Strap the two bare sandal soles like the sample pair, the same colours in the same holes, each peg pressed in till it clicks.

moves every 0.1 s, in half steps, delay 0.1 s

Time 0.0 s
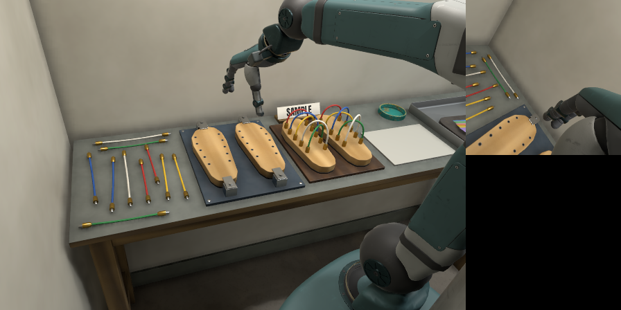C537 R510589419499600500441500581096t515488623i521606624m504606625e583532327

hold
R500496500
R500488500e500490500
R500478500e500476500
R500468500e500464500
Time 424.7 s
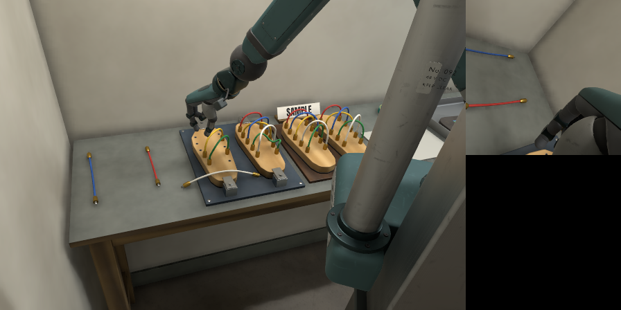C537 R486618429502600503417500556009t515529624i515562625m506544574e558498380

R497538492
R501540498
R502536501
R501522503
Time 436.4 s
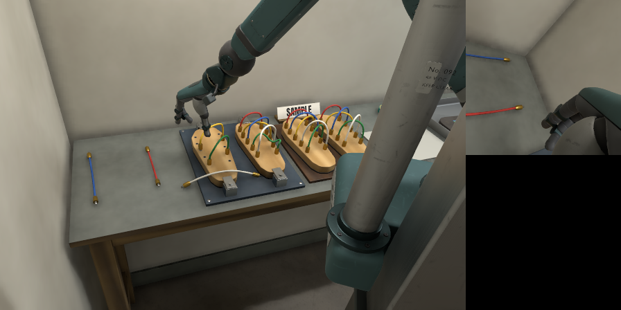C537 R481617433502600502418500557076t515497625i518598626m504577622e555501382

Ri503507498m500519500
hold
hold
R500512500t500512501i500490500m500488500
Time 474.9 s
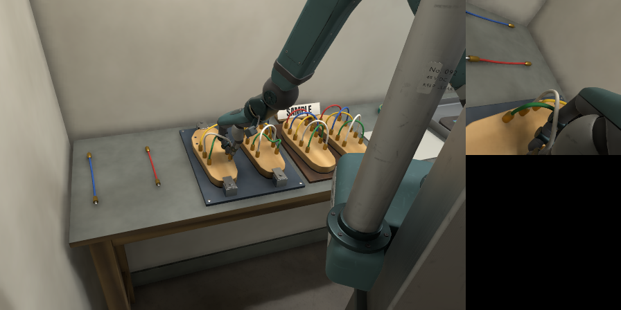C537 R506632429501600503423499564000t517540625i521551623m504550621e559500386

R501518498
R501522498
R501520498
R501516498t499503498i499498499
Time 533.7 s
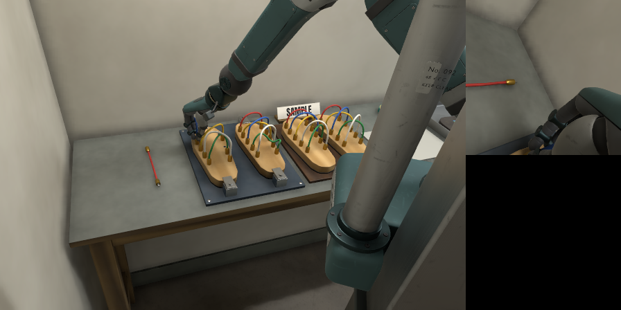C537 R483634446502600502422500563000t516541624i521554624m504549625e549513393

R488486493500498500500t500493500i500507501m500511501
R483472483500496500500t499488501i500511501m500515501
R480448475500494500500t500489500m500514500
R483434478501492498500t500493500
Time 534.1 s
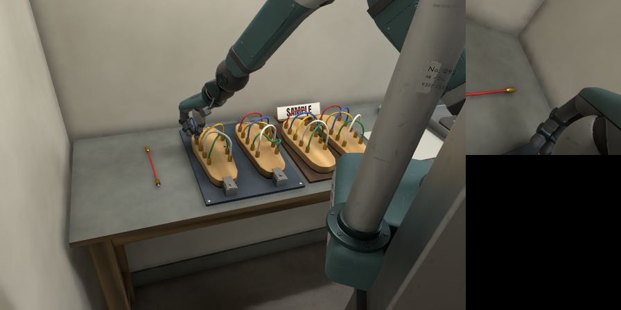C537 R480630445502600503421500561014t515533625i521562625m504561626e549512392

R485436490503486493500
R485454499506478485500m500501500
R487478506508472479500
R490496509509468478500
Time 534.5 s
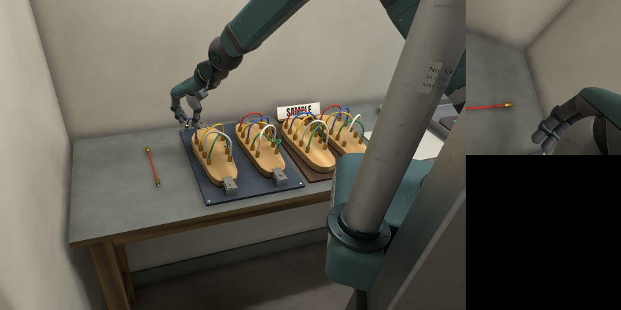C537 R477619443508599506414504551022t515528624i521565625m504566625e551507387

R492506510508468479500
R492508510508468479500
R494510510508468479500
R493508512507468481500
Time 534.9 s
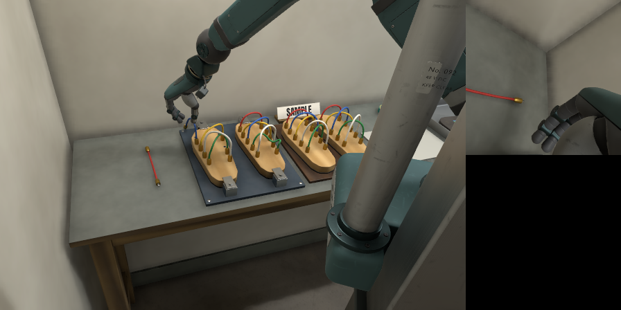C537 R476620446521597515406516531022t515528624i521565625m504566625e548510389

R493508512507468481500
R493508512507468481500
R494508510506466483500
R494508510506466483500
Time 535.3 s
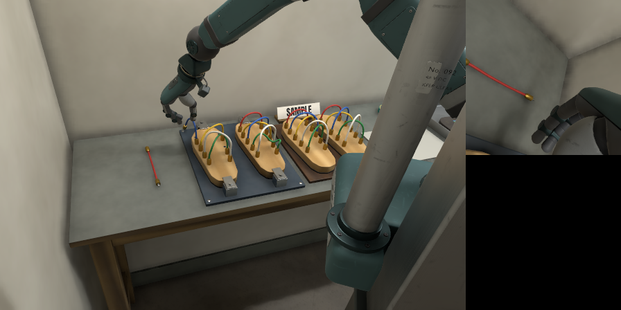C537 R475621449529592526404528510022t515528624i521565625m504566625e545514391

R494508510505466482500
R494508510505466482500
R494508510504466484500
R496508511504466484500
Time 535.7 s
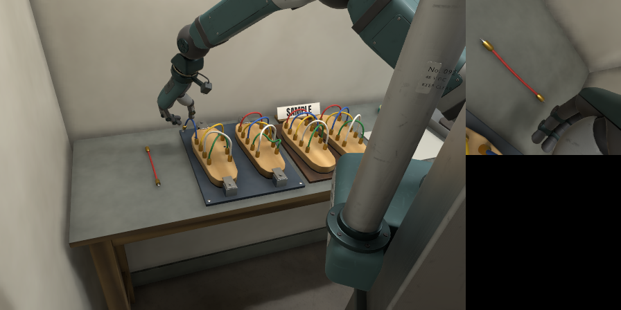C537 R473623451533587537409539487022t515528624i521565625m504566625e543519392

R496506511502466484500
R496508511502466484500
R496508511501464485500
R496508511501464485500
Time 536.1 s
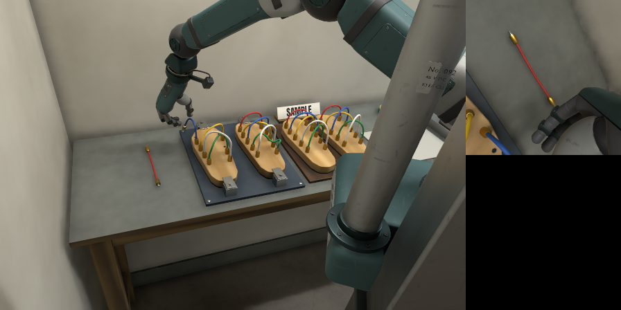C537 R472625454532582547420550467022t515528624i521565625m504566625e540525394

R496508511501464485500
R497508514501464487500
R497508514499466487500
R497508514499466487500
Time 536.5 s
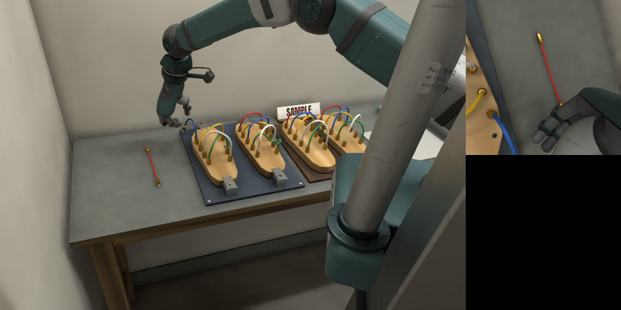C537 R471626457527579555437557448022t515528624i521565625m504566625e538531396

R498508512499464487500
R498506512498464489500
R497506514496464488500
R497506514496464488500
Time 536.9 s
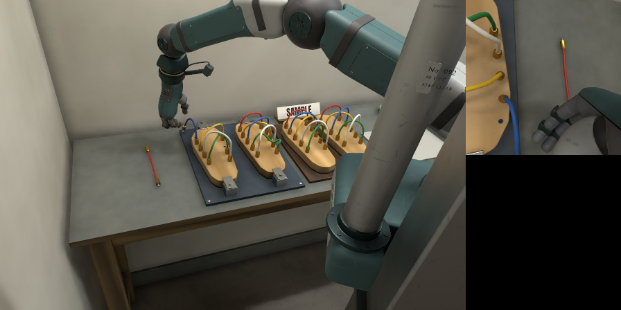C537 R470627459519578560457562434022t515528624i521565625m504566625e536538398

R499508515495464490500
R499508515495464490500
R499508515495464490500
R497508514495466492500
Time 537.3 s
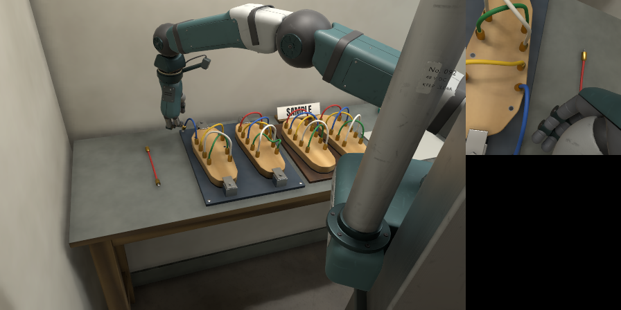C537 R469629462510579561482562423022t515528624i521565625m504566625e534548400

R498504510496478494500
hold
hold
hold
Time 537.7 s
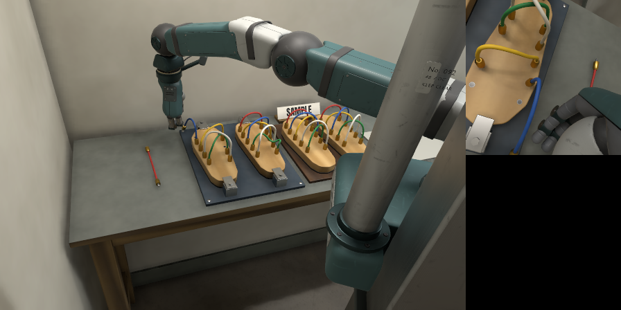C537 R469630464505580560494560420022t515528624i521565625m504566625e533557401

R503516503500488500500
R506532507500480500500
R511540511500482500500
R515534512500490500500
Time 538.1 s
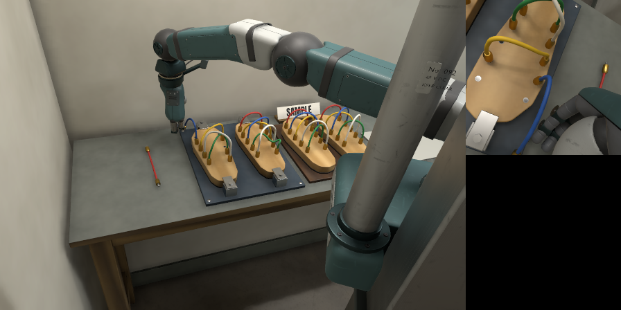C537 R469634465500580560501560420022t515528624i521565625m504566625e534558402

R515526512
R512518509
R507510505
hold
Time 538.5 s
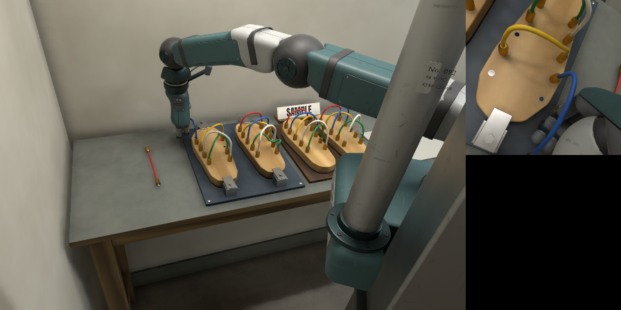C537 R472639467498580560503560420022t515528624i521565625m504566625e535559403

R502500501
hold
Rt500504500i500497500m500497500
Rt499503501m499497500
Rt499503501m499497500
Rt500504500i500497500m500496499
